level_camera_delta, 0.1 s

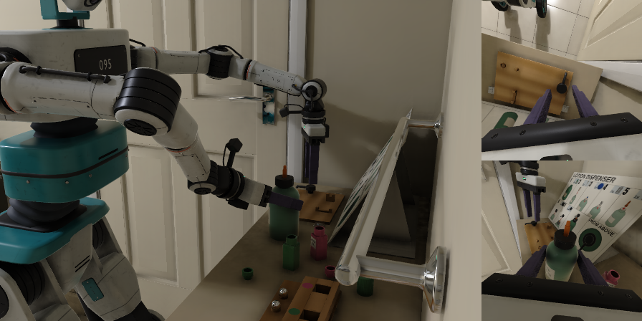R 103 410 1081, 72 42 56, 62 0 -79, 73. L 206 443 1360, 0 100 0, -4 0 100, 53. Base. Camera 503, 0 28 96, 100 1 0

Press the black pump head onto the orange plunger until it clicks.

R500501500500500501490 L501514499500500500491 B500500500
